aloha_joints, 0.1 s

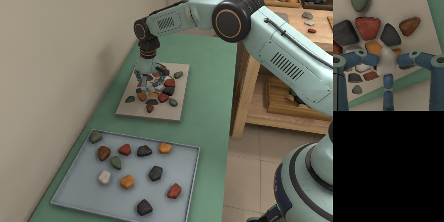R joints 35 57 59 6 58 -62, 557 -372 73, 6 2 -100, 91 41 7, 33, tips 0 -26 132, 21 12 132, -21 12 132. Torso joints 322. Base. Camera 382 474 765, 9 -72 -69, -99 -11 -1
[0.607, 1.002, 1.027, 0.110, 1.021, -1.082, 0.23, 0.000, -0.026, 0.132, 0.021, 0.012, 0.132, -0.021, 0.012, 0.132, 0.322, 0.000, 0.000, 0.000]

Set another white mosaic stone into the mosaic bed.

[0.697, 1.066, 0.903, 0.118, 1.095, -1.243, 0.13, 0.000, -0.021, 0.130, 0.014, 0.007, 0.128, -0.014, 0.008, 0.128, 0.322, 0.000, 0.000, 0.000]
